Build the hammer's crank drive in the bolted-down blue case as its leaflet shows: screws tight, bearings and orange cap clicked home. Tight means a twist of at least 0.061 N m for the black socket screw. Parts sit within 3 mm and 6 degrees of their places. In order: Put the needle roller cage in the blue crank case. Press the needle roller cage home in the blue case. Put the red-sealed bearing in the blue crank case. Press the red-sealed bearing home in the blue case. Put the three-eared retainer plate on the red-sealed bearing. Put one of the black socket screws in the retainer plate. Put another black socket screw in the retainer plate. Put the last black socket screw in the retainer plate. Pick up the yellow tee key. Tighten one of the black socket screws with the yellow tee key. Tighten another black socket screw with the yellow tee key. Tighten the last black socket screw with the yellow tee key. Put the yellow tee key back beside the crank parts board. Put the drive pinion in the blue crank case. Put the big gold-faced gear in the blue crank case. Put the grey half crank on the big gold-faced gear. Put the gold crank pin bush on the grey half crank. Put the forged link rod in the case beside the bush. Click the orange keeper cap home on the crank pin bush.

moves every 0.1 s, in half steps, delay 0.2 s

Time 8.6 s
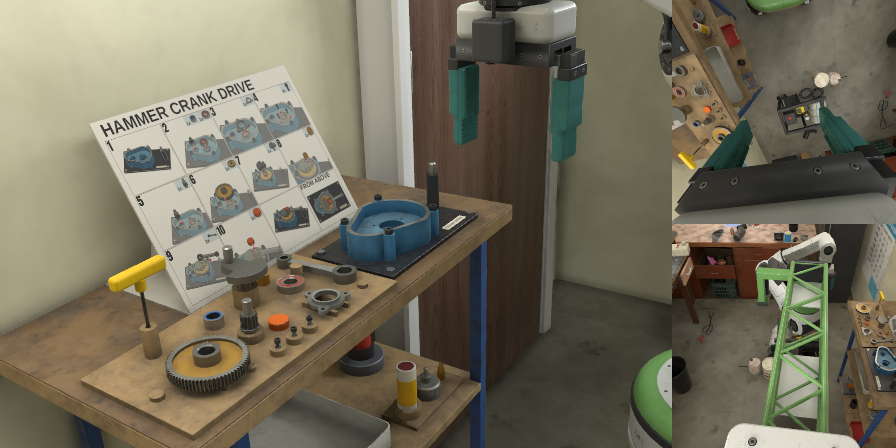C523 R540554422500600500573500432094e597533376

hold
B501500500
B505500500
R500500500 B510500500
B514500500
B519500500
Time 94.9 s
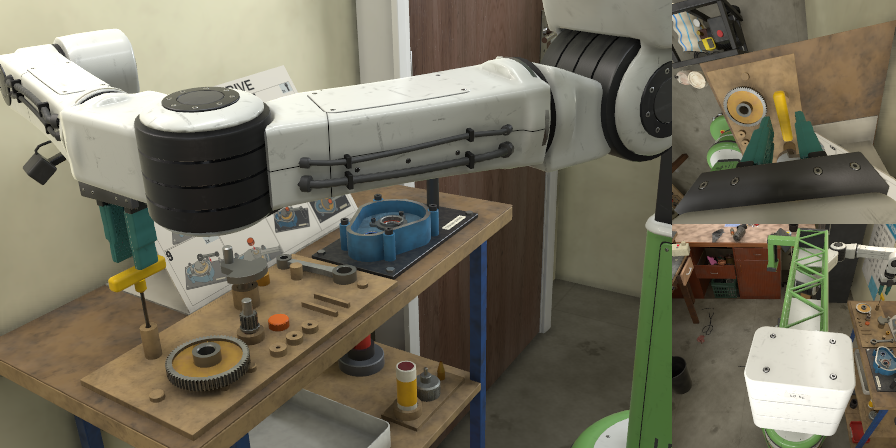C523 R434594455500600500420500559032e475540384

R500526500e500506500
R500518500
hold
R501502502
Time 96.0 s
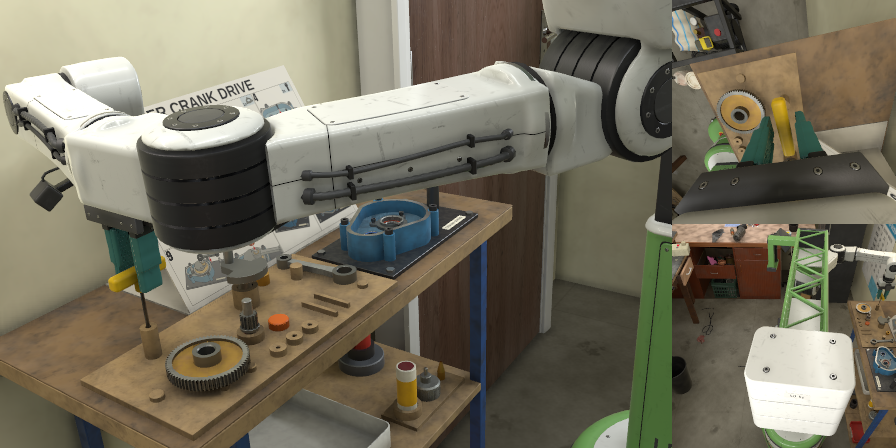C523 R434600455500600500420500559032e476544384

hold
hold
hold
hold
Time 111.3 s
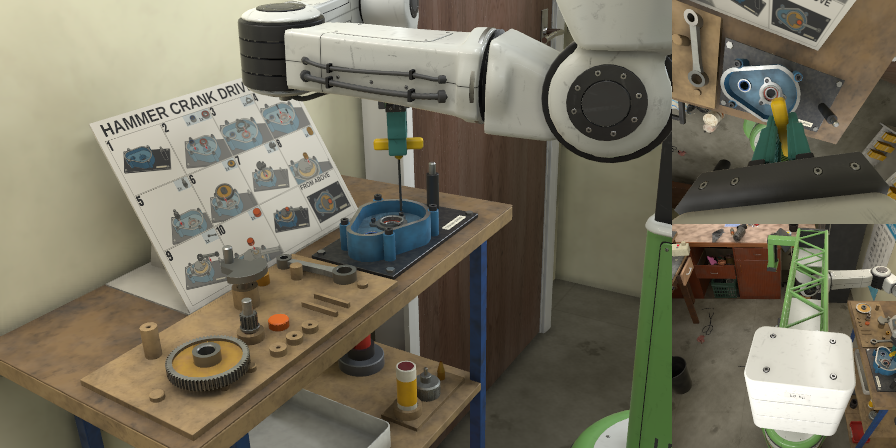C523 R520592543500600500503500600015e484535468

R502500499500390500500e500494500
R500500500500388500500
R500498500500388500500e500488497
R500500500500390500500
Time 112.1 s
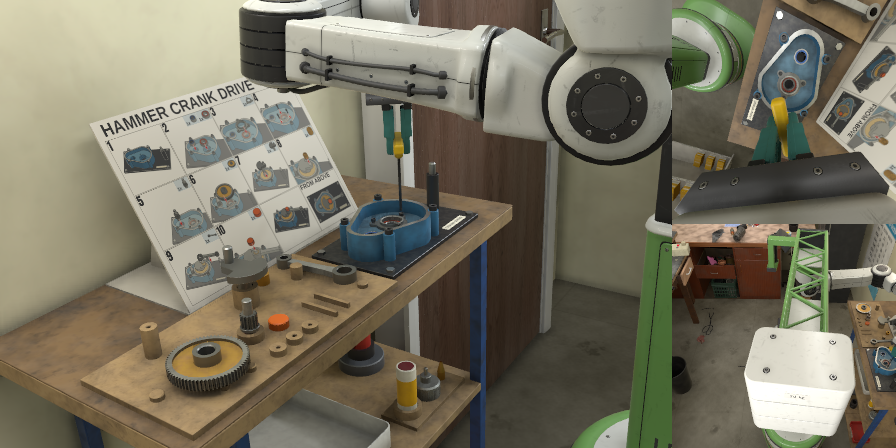C523 R520591543500600500400500495015e484533468

R500500500500388500500
R500500500500388500500e500488497
R500500500500390500500
R502498499500390500500
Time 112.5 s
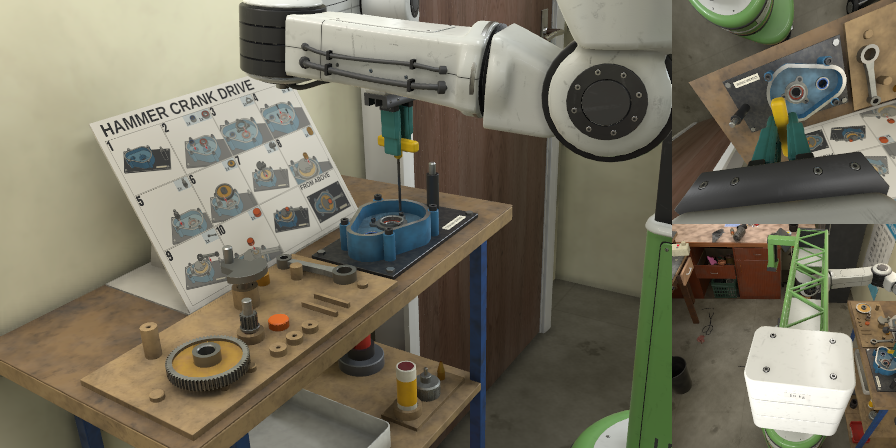C523 R520592543500600500436500423015e484532468

R500498500500390500500e501492502
R500500500500390500500
R500500500500396500500e500486497
R502504499500434500500
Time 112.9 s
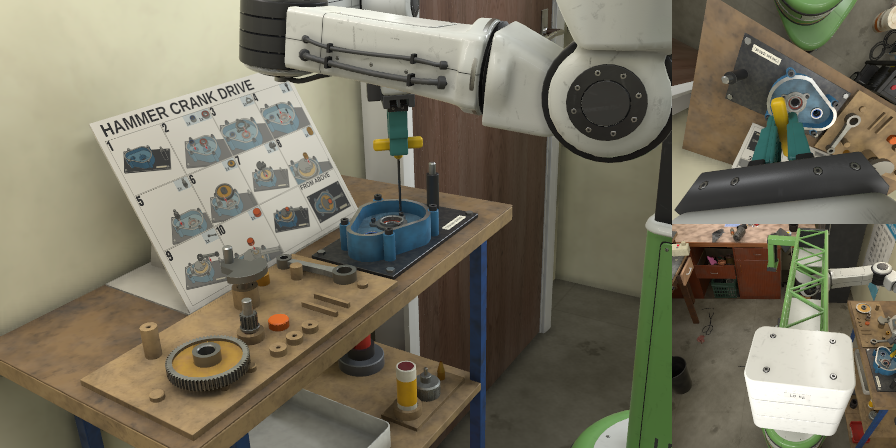C523 R520591543500600500513500401015e484530468

R500504500
R500506500
R500508500
hold
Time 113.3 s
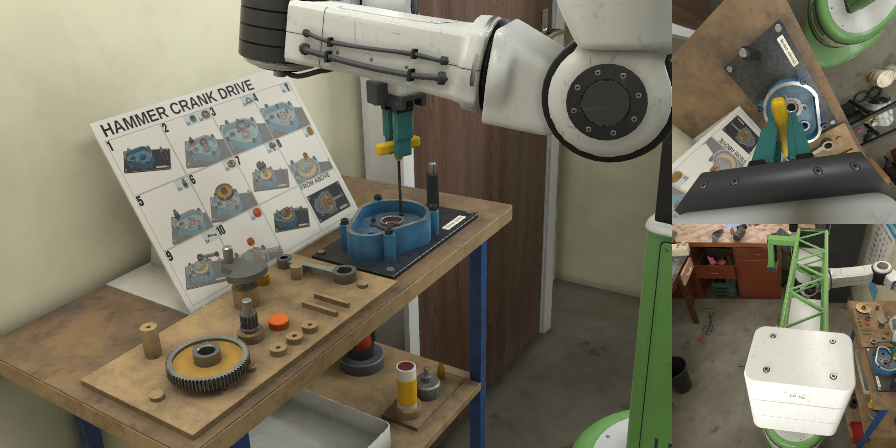C523 R520592543500600500550500413015e484528468

hold
R500502500500544500500
R500502500500590500500e498506497
R500502500500610500500
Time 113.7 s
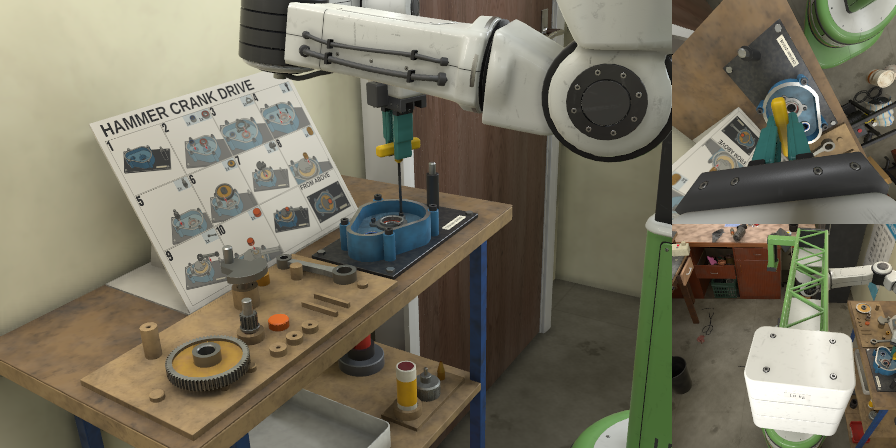C523 R520593543500600500550500413015e484529468

R500502500500612500500
R500502500500612500500e498506497
R500502500500612500500
R500502500500612500500
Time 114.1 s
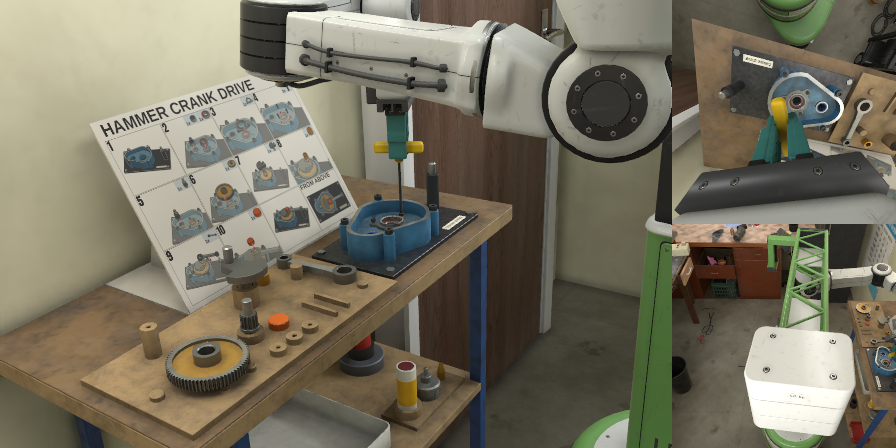C523 R520593543500600500479500402015e484531468

R500502500500612500500e498506497
R500502500500612500500
R500502500500612500500
R500502500500612500500e499504498
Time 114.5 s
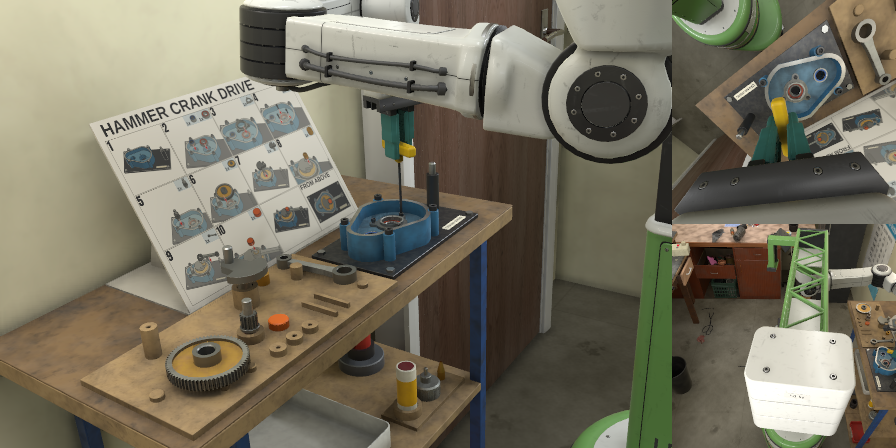C523 R520593543500600500409500458015e484532468

R500502500500610500500
R500502500500610500500
R500502500500612500500e499504498
R500502500500612500500
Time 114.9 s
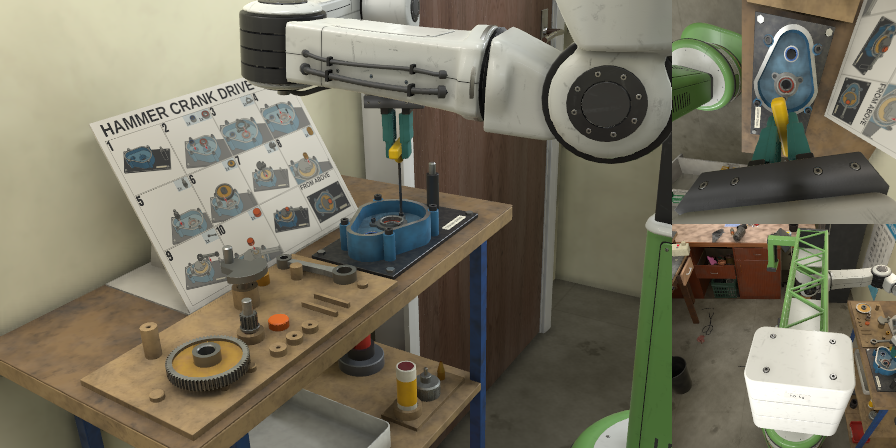C523 R520593543500600500408500538015e484533468

R500502500500610500500
R500502500500610500500e499504498
R500502500500610500500
R500502500500612500500e499502498
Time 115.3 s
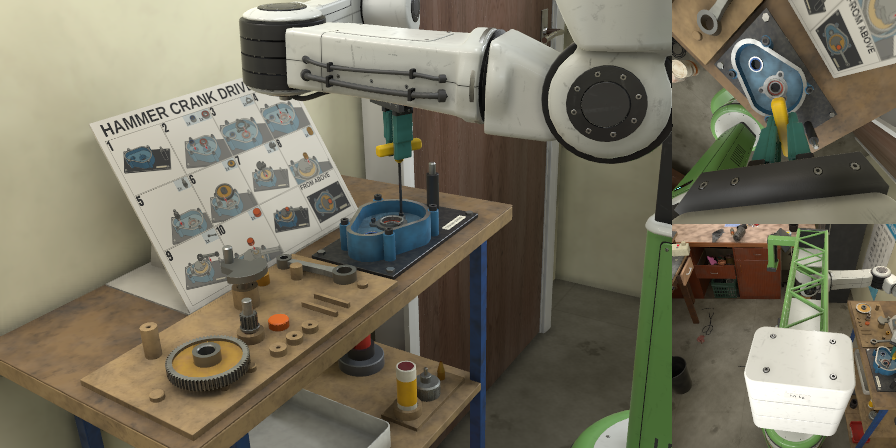C523 R520593543500600500465500594015e484535469

R500502500500612500500
R500502500500610500500e499504498
R500502500500610500500
R500502500500610500500e500502500
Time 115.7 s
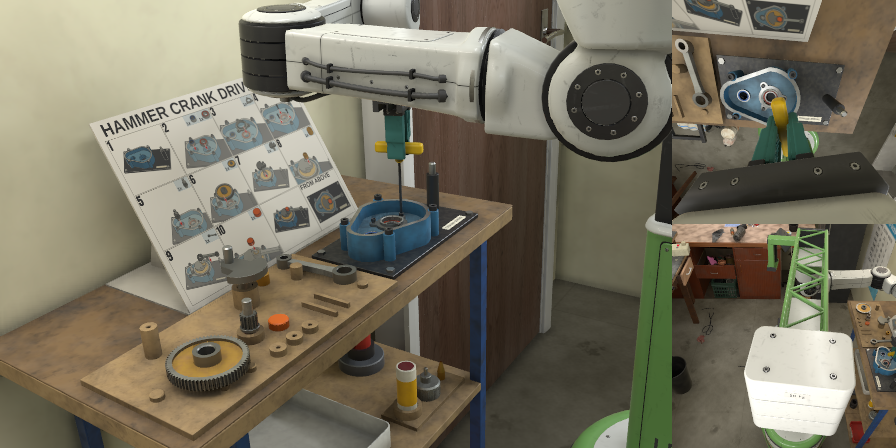C523 R520593543500600500546500589015e484535469

R500502500500610500500
R500502500500610500500e500500500
R500500500500604500500
R500494500500566500500
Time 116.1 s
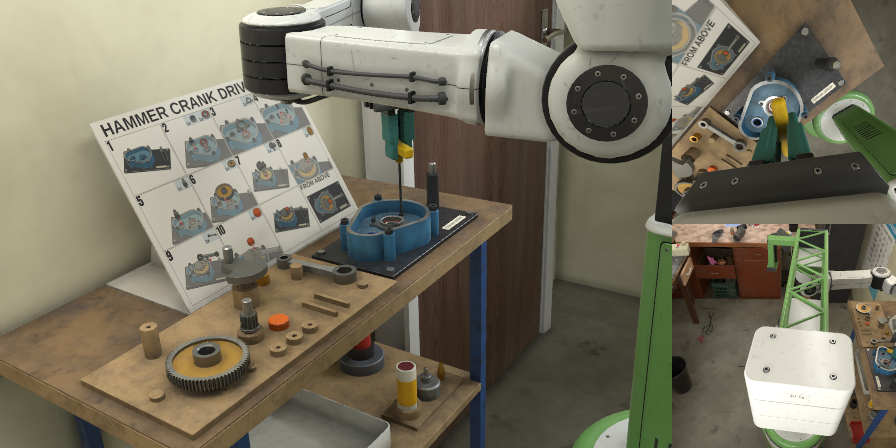C523 R520593543500600500596500527015e484536469

R500488500500516500500
R500488500500458500500
R500494500500414500500e501492502
R500500500500394500500
